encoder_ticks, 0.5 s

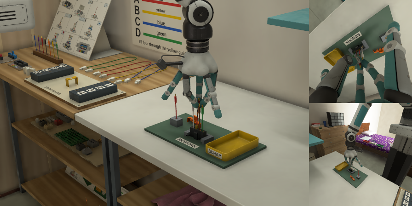R joints 18 56 97 0 26 -35, 568 -160 112, 0 0 -100, 95 30 0, 0, tips 0 -7 145, 98 -31 142, 4 6 146, -6 7 148, -99 -32 141. Torso joints 857. Camera -44 -1204 591, 39 85 -37, 90 -43 -4
2248,2686,3155,2053,2349,1645,0,0,-7,145,98,-31,142,4,6,146,-6,7,148,-99,-32,141,857

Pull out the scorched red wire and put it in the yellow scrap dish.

2252,2661,3174,2053,2355,1641,22,-1,19,126,99,-32,141,-10,-17,125,8,-18,127,-100,-32,141,857
